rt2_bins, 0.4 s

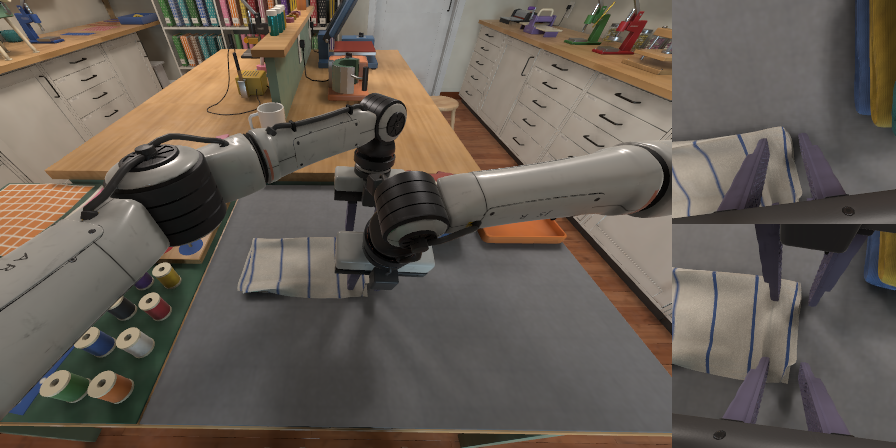R 401 -54 842, 26 7 -96, 0 -100 -8, 39. L 505 -54 840, -12 6 -99, 0 -100 -6, 40. Base. Head 0 46. Camera 151 0 1258, 70 0 -72, 0 -100 0

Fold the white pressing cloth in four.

0 129 128 125 128 128 128 177 127 128 124 128 128 128 176 128 128 128 128 128
